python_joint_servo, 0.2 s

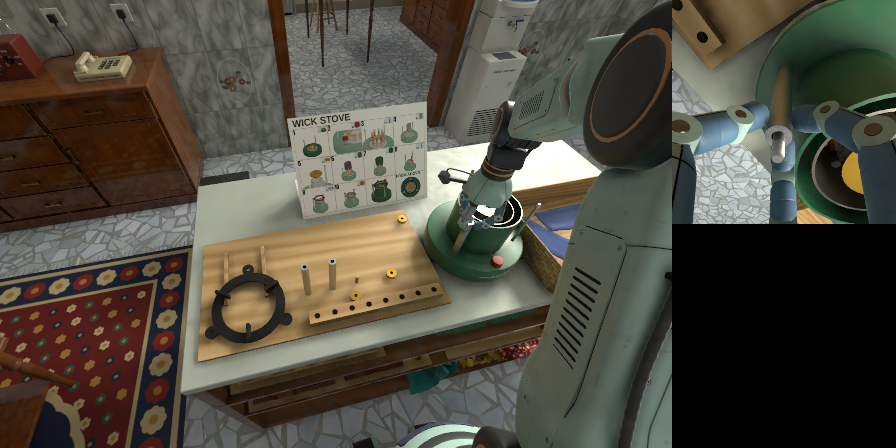R joints 26 23 101 4 52 32, 425 -209 998, -3 2 -100, 50 -87 -3, 17, tips 0 -20 145, 13 7 145, -14 7 145. Torso joints 287. Base. Head -12 50. Camera 47 194 1534, 63 -13 -77, -21 -98 0
arm.servo_j([0.454, 0.393, 1.769, 0.069, 0.905, 0.554])
arm.gripper.move(0.017)
arm.move_thumb(0.000, -0.020, 0.145)
arm.move_index(0.013, 0.007, 0.145)
arm.move_middle(-0.014, 0.007, 0.145)
torso.move(0.287)
base.move(0.000, 0.000, 0.000)
head.move(-0.211, 0.872)

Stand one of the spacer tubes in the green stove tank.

arm.gripper.move(0.034)
arm.move_thumb(0.000, -0.026, 0.146)
arm.move_index(0.020, 0.011, 0.145)
arm.move_middle(-0.021, 0.012, 0.145)
